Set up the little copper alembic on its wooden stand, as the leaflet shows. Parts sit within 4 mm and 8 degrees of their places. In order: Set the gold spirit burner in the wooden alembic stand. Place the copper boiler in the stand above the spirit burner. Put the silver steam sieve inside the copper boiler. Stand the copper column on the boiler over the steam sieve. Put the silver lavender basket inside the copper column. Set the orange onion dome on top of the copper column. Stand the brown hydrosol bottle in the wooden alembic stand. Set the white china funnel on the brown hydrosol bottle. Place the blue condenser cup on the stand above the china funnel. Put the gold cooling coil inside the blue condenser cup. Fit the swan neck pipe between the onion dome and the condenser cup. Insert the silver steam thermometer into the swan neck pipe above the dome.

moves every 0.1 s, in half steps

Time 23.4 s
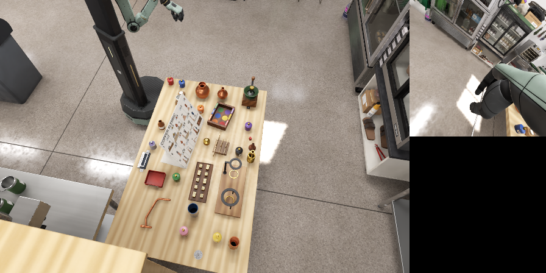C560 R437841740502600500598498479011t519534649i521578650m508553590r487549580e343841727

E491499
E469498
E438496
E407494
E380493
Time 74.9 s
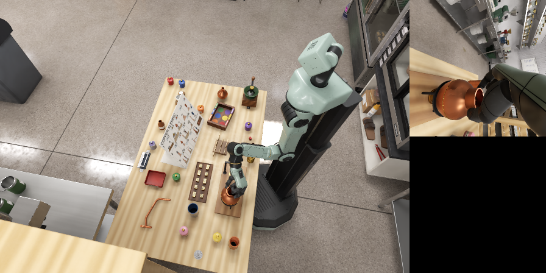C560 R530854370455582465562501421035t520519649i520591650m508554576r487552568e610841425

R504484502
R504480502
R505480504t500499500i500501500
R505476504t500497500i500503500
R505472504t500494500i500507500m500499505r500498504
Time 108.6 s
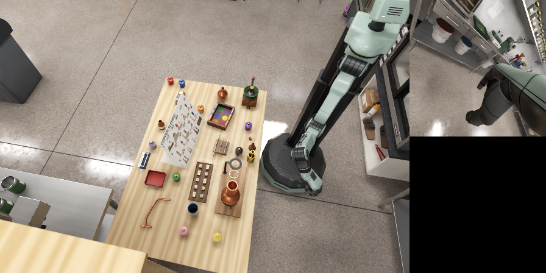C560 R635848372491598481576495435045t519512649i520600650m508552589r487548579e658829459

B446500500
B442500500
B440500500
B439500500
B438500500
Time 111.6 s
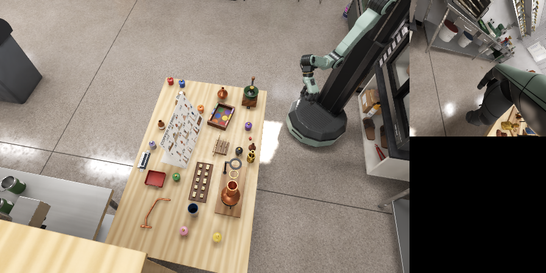C560 R664847530484598487542495409045t519512649i520600650m508552589r487548579e721829599

B462502466
B469501473
R499502496 B478501482
R500502494 B488501490
B496500494
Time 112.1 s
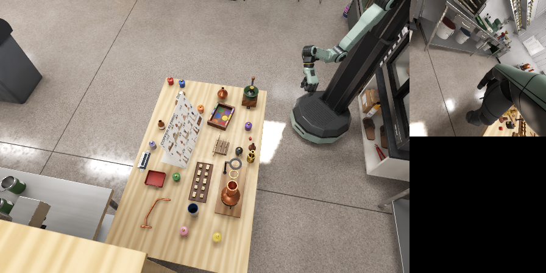C560 R667847546482598488535495406045t519512649i520600650m508552589r487548579e731829613

R496504496501498499500 B498500489
B497501477
R500498503500500500500 B495501464
R501496507 B493501454
B492501448
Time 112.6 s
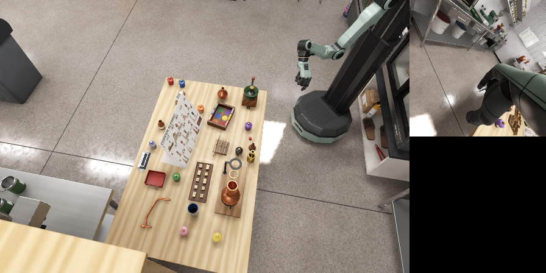C560 R658847563482598491524495403045t519512649i520600650m508552589r487548579e730829620

B491501444
B491501443
R500500500 B492501445
B493501451
B494501458
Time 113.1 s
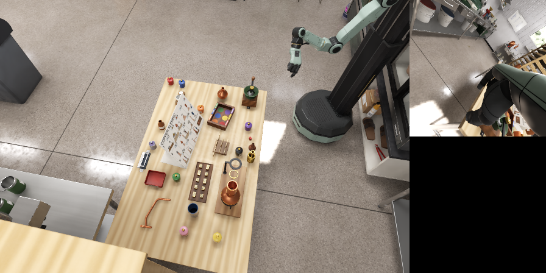C560 R648847595480598494503495400045t519512649i520600650m508552589r487548579e730829636

B495501468
B497501480
R502500496 B500501492
B504501495
R499502497 B511501489
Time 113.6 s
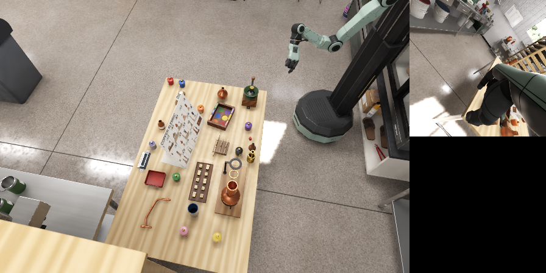C560 R646847602480598496498495400045t519512649i520600650m508552589r487548579e731829641

B518500481
B525500471
R495502502 B532499464
R497500503 B538499458
B544498454
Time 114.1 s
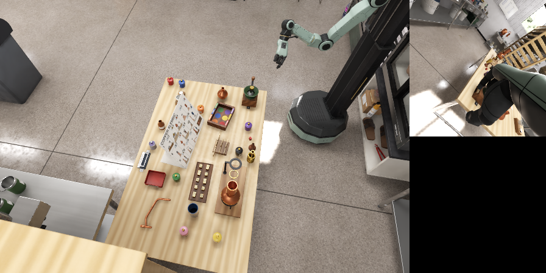C560 R625847616479598498488495401045t519512649i520600650m508552589r487548579e715829645

B549497449
R497502501 B553497445
B556496443
B559496441
B562496441
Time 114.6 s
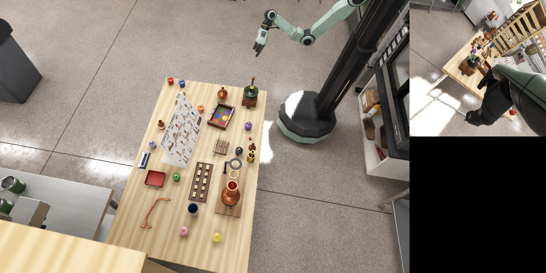C560 R592847650479598502468495405045t519512649i520600650m508552589r487548579e687829659

B563495440
B563495439
B563495443
B562496446
B559496447
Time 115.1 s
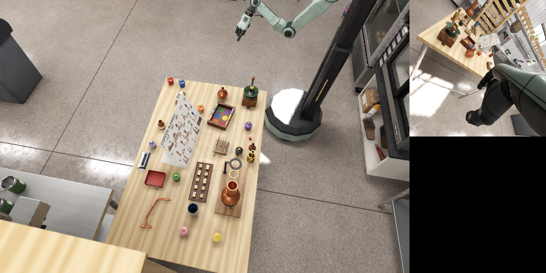C560 R563848694481598507447495415045t519512649i520600650m508552589r487548579e658829681

B556496449
B552496453
B548497459
B543497464
B538498468
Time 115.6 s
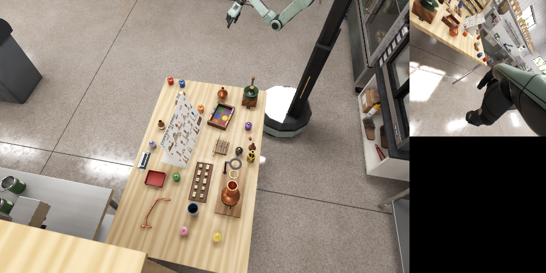C560 R548848733482598510433495426045t519512649i520600650m508552589r487548579e638829704

B531498474
R501498498 B524498479
B518499485
R503498495 B511499493
R501498496
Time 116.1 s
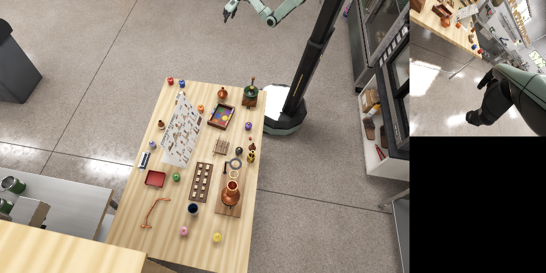C560 R544848747483598511429495430045t519512649i520600650m508552589r487548579e631829715

B505499499
B512499498
B521499501
B529499506
B537499510
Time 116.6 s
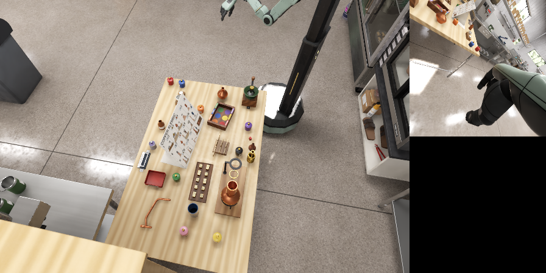C560 R536847754483598511428495431045t519512649i520600650m508552589r487548579e624829720

B544500512
B549500514
B553501513
B557501513
B560501512
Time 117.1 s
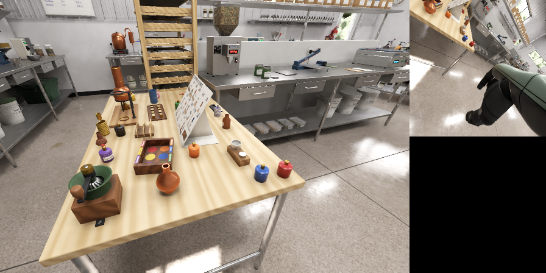C532 R577567206521598500524495597045t519512649i520600650m508552589r487548579e483549188

B561501512
B561502512
B560502511
B557502508
B554502506
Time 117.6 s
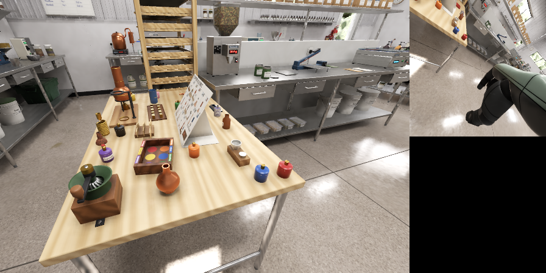C532 R610567211520598500521495598045t519512649i520600650m508552589r487548579e517549189

B549501505
B543501503
B537501503
B530501502
B522501500
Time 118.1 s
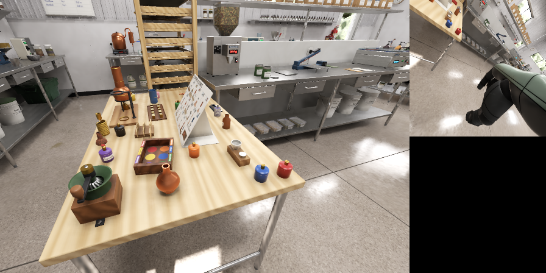C532 R631568213520598501519495598045t519512649i520600650m508552589r487548579e540549190

B513501500
B505501499
hold
hold
hold
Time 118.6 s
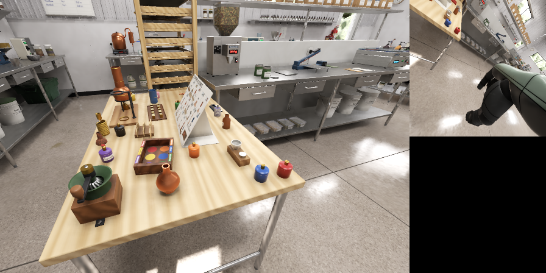C532 R632567213521598501519495598045t519512649i520600650m508552589r487548579e543549190

hold
B500500500 E502499
E518496
E546490
E580483
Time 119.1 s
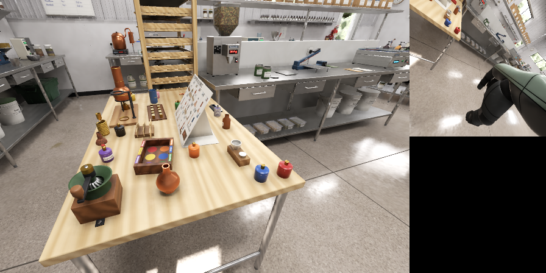C532 R632567213521598501519495598045t519512649i520600650m508552589r487548579e543549190

E608476
E622473
E620474
E602478
E569485
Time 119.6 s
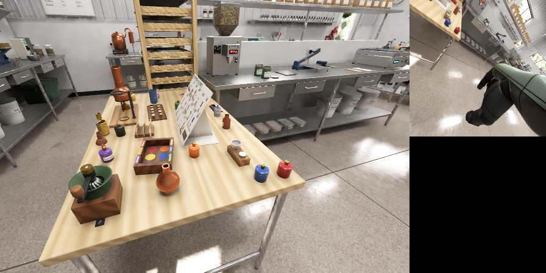C532 R633567213521598501519495598045t519512649i520600650m508552589r487548579e543549190

hold
hold
hold
hold
hold
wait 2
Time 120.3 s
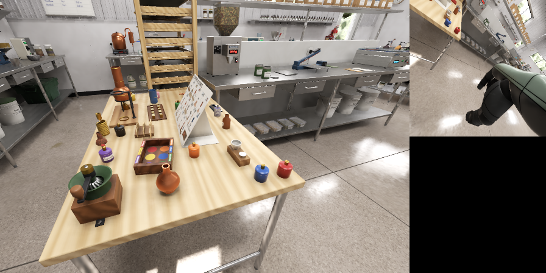C532 R633567213521598501519495598045t519512649i520600650m508552589r487548579e543549190

B502500501
B508500503
B516500505
B524500507
B532500509
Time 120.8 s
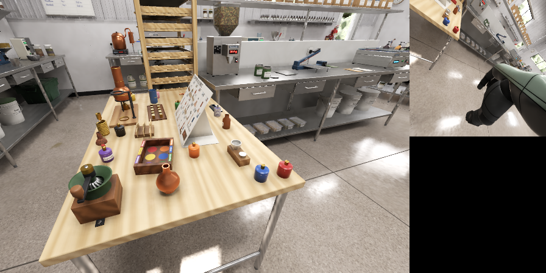C532 R640567216521598501517495598045t519512649i520600650m508552589r487548579e549549191

B539500511
B545500513
B550501515
B554501518
B557501518
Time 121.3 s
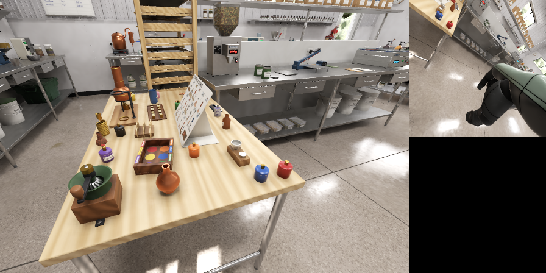C532 R666567227521598502512495599045t519512649i520600650m508552589r487548579e575549196

B560501518
B561501519
B561501519
B561501519
B559501519
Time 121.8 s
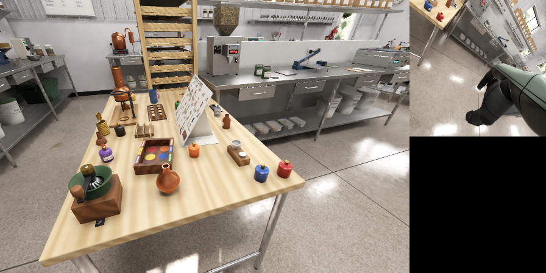C532 R697567242520598504504495600045t519512649i520600650m508552589r487548579e609549205

B556501518
B552501516
B547501515
B541501513
B534500510
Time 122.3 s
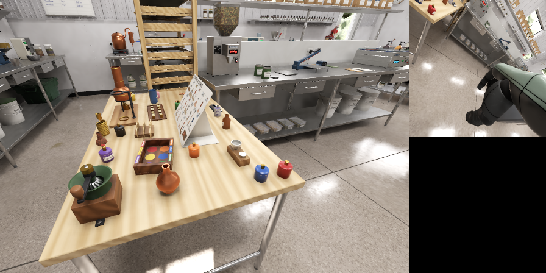C532 R720567256520598505498495600045t519512649i520600650m508552589r487548579e635549214

B527500507
B520500507
B512500505
B505500503
B504500504
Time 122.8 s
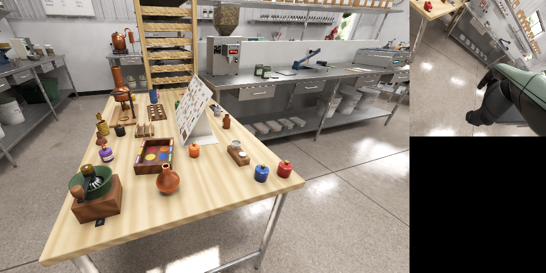C532 R727567260520598505497495600045t519512649i520600650m508552589r487548579e645549217

B508500509
B515500514
B521501519
B526501523
R501502504 B531501526
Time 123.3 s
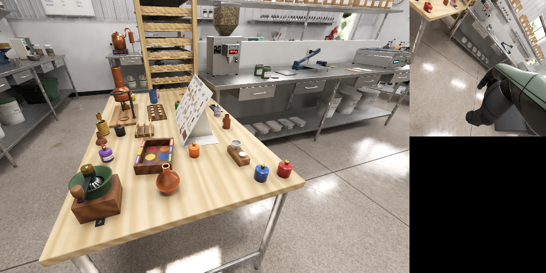C532 R733567273519598507490495599045t519512649i520600650m508552589r487548579e652549224

B537501530
B542501536
B546502540
B549502544
B553502546
